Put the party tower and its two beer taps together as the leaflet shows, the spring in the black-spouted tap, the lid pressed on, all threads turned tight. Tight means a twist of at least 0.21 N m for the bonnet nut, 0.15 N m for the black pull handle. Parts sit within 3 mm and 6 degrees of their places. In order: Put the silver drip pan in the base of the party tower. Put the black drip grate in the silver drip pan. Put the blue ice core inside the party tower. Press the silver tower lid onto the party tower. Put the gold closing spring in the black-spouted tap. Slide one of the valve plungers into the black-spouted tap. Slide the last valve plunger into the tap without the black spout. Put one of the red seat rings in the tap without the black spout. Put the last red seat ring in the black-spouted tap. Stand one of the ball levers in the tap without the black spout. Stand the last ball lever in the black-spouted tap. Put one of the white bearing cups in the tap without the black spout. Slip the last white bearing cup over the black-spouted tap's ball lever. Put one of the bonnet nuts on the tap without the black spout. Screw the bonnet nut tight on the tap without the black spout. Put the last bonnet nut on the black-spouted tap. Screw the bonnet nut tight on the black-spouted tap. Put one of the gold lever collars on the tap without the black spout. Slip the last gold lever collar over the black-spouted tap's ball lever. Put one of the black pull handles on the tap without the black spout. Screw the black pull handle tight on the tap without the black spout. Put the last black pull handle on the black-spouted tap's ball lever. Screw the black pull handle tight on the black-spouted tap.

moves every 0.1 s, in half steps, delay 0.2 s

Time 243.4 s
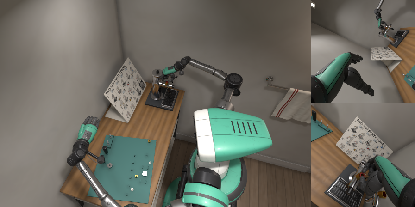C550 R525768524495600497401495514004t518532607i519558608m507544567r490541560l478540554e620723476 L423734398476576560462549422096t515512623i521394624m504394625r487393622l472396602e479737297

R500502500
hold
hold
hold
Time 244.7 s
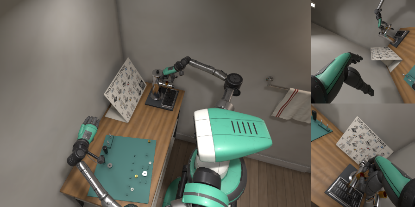C550 R525769524495600497401495514009t518529607i519562608m507544567r490541560l478540554e620723476 L423734398476576560462549422096t515512623i521394624m504394625r487393622l472396602e479737297

Rt500502499m500500504r500499503l501499503
R500494500t500503499
R502482499m500500502r500500502l501500502
R502474499i500499500r500500502l500500501
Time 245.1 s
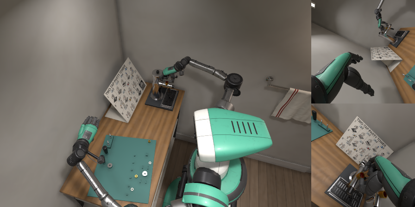C550 R525769524495600497401495514013t517526607i518566608m507544572r490540564l478539558e620723476 L423734398476576560462549422096t515512623i521394624m504394625r487393622l472396602e479737297

R500474500t500501500
R500484500
R500492500
hold
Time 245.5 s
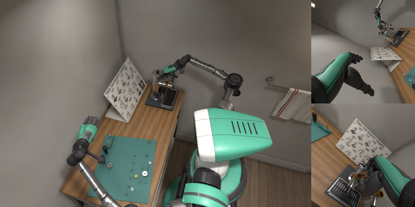C550 R525764524495600497401495514011t518529606i518565608m507544574r490540566l479539560e620723476 L423734398476576560462549422096t515512623i521394624m504394625r487393622l472396602e479737297

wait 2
R499500498t500499501i499502502
Rt501493509i498509511
Rt500479517i497524517
Rt499468516i498532514
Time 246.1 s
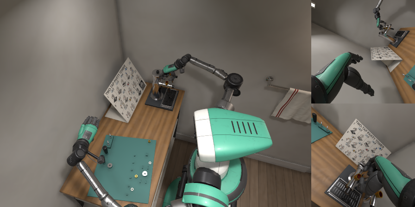C550 R525764524495600497401495514011t518528607i517566609m507544574r490540566l479539560e620723476 L423734398476576560462549422096t515512623i521394624m504394625r487393622l472396602e479737297

Rt498468508i500527505
Ri501516499
Rt498490498i501508498
Ri500504499
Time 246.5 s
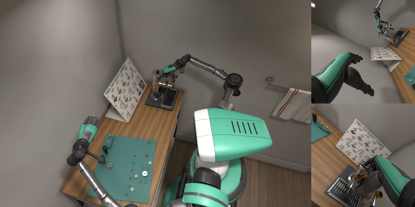C550 R525764524495600497401495514058t517498625i515598625m507544574r490540566l479539560e620723476 L423734398476576560462549422096t515512623i521394624m504394625r487393622l472396602e479737297

hold
hold
R489496478t500509502i500490502
R475494453500498500500t500515502i500484502e502504499
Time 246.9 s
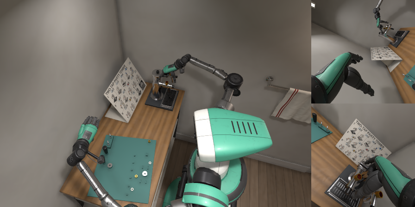C550 R525764524495600497401495514071t515488623i515606624m507544574r490540566l479539560e620723476 L423734398476576560462549422096t515512623i521394624m504394625r487393622l472396602e479737297

R459498429502496499500t500516501i500484501
R444504415502496499500t500512500i500488500
R432514408501496497500t500510500i500489500
R426522410499496498500t500512500i500488500
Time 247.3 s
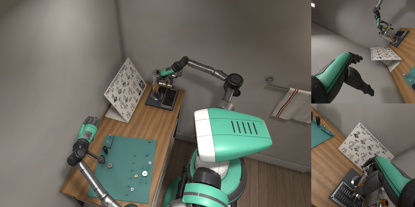C550 R519763514495600498401496512048t515503625i515589625m507544574r490540566l479539560e620723476 L423734398476576560462549422096t515512623i521394624m504394625r487393622l472396602e479737297

R423528415500496500500t500513500i500488500
R422530417500496500500t500510500i500488500
R421534420500496500500t500509500i500488500
R419538422500496500500t500509500i500495500
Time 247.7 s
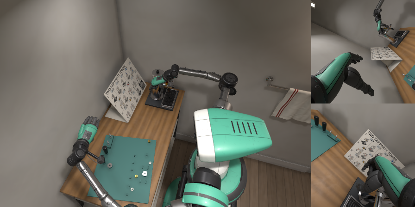C550 R504768496497600498401497510027t515517625i515575625m507544574r490540566l479539560e614725480 L423734398476576560462549422096t515512623i521394624m504394625r487393622l472396602e479737297

R418540425500496500500t500508500i500495500
R418542425502494499500t500503499i500494499m500500499r500501499
R419544427t500501500i500497500m499500500r500501500
R419542427502496499500t500503499i500498499
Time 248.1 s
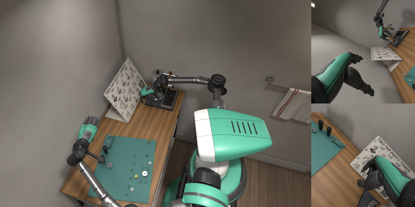C550 R487776480498600498400498507013t515527625i515567626m507544574r490540566l479539560e599732484 L423734398476576560462549422096t515512623i521394624m504394625r487393622l472396602e479737297

R419542429500496500500t501507499i501495499m500500498r500500498l500500498e410540494
R419540427500496500500t500501500i500499500m500500501r500499500l501500500e408536487
R419540427502496499500t500503499i500497499m500500499r500500499l500500499e406536479
R418540425502496499500t499498501i499504501m500500501r500500501l500500501e405536471
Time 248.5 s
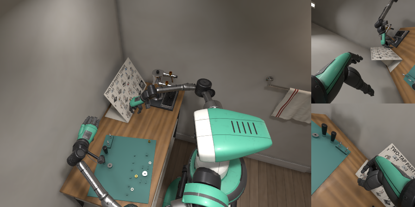C550 R470785465498600498400499503006t516531624i516561625m506544573r490540565l478539559e580742485 L423734398476576560462549422096t515512623i521394624m504394625r487393622l472396602e479737297

R418540425503496501500m500500501
R418536425501496502500r500500501
R418538425500496500500t500499500
R419534427502496499500
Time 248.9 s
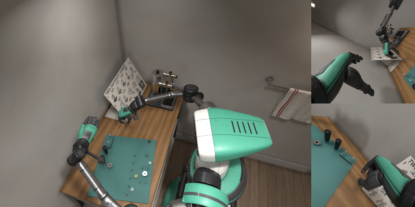C550 R453793450499600499400499500009t515529624i515564625m506544574r490540566l478539559e561749479 L423734398476576560462549422096t515512623i521394624m504394625r487393622l472396602e479737297

R421534428502496499500
R429530432
R447522449501498502500
R465512469501498502500e468498470
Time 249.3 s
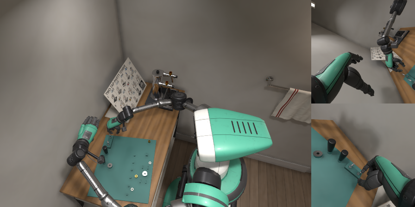C550 R437801434501600500400501497010t515529624i515564626m506544575r490540566l478539559e542754468 L423734398476576560462549422096t515512623i521394624m504394625r487393622l472396602e479737297

R483506484
R491502492
hold
hold
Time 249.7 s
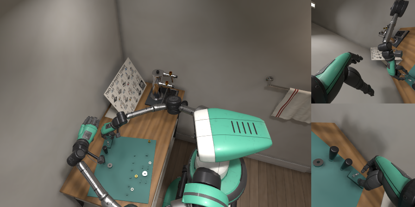C550 R430803428500600500400500496010t515529624i515564626m506544575r490540566l478539559e534755460 L423734398476576560462549422096t515512623i521394624m504394625r487393622l472396602e479737297

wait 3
R491512499
R484524496
R484530496
R491528499
